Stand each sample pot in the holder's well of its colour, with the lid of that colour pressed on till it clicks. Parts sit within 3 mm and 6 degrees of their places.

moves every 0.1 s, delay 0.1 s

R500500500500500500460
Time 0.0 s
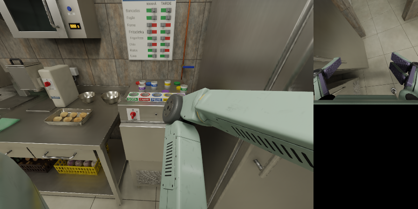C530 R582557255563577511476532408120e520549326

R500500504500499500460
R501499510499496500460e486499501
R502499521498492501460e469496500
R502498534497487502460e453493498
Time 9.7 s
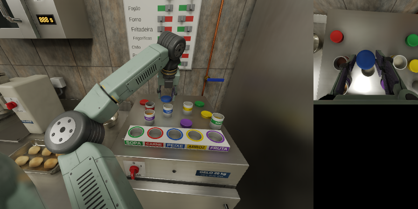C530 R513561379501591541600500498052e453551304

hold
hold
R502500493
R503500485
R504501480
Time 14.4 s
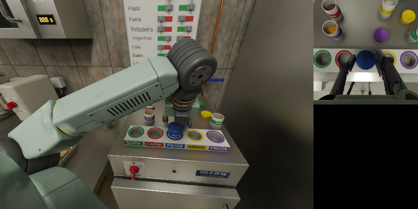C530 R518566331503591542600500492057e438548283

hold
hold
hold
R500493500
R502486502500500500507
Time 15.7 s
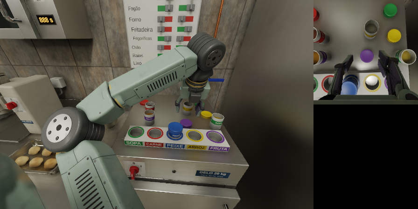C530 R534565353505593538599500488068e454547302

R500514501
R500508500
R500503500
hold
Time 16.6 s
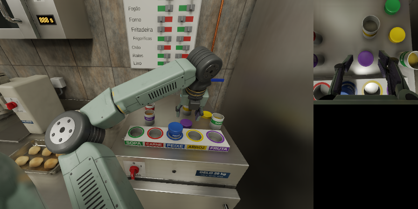C530 R535572353505592538599500488068e453550304

R500518500
R500513500
R500508500500500500474
hold
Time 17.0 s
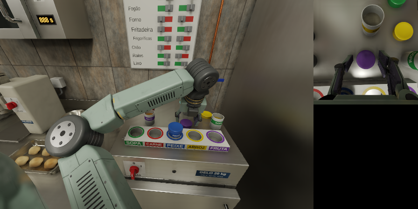C530 R535578353505592538599500488068e451554304

R500502500
hold
hold
hold
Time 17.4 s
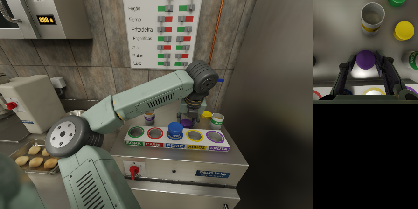C530 R535579353505592538599500488053e451554304

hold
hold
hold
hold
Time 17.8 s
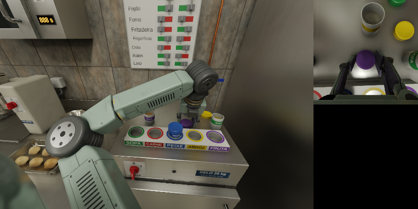C530 R535579353505592538599500488052e451554304

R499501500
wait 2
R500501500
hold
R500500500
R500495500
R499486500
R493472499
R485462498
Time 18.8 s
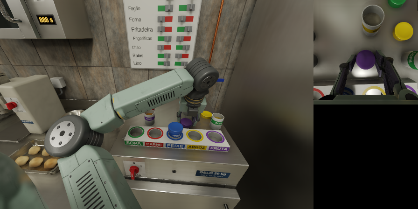C530 R534577353505592538599500488052e451553303

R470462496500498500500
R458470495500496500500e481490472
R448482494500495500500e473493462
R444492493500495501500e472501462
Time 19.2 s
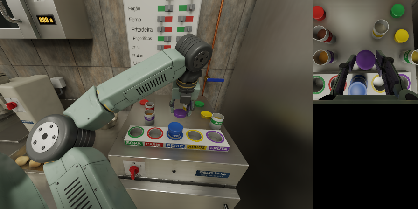C530 R524563352504592539600499490054e447548297

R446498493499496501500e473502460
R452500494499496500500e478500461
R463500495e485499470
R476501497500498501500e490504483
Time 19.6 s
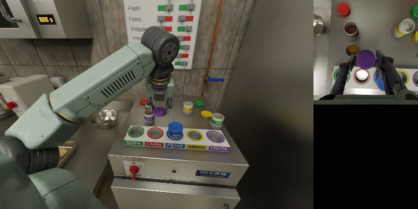C530 R502560349502592538600500496053e437548280

R487502499
R496503500
hold
R500501500
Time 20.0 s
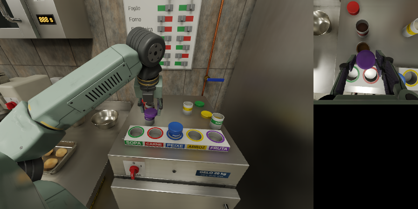C530 R495561348500592538600500498052e434549276

hold
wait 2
R498500507
R496500515
R495501521
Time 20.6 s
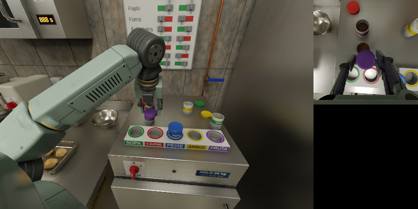C530 R495561349500592538600500498052e434550276

R496502520
R497504513
R498507505
R499508501
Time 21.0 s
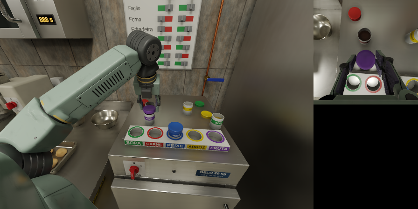C530 R493562357500592538600500498052e435550279

R500509500
R501511500
R500514500
R500514500
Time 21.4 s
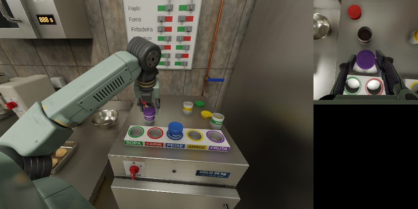C530 R493566357500592538600500498052e434552279

R499517500
R500518500
hold
hold
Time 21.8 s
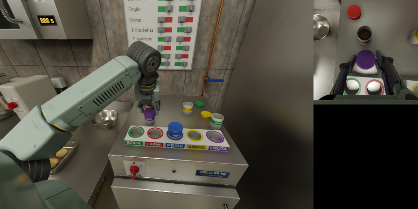C530 R493567357500591541600501498053e434553279

hold
R500505501498500500500
R500496501
R504479499
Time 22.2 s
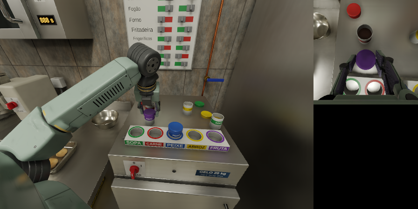C530 R493568357501592540600500498052e433554279

R510461495
R522454488e518477515
R533460484500501500500e521485524
R544471481500505500500e523492531
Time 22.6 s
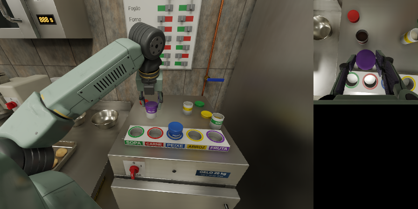C530 R497556355501592538600500498052e438547281

R550481478500509501500e523496532
R552490476500510500500e523498530
R554495475500509500500e526498530
R553499476500508500500e526495525
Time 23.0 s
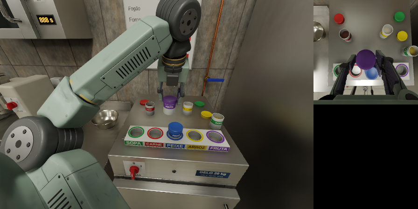C530 R516547346504592539599500488052e447544294

R554501476500508500500e528493523
R552505476499509499500e525489516
R551509476499510499500
R546515479500507499500
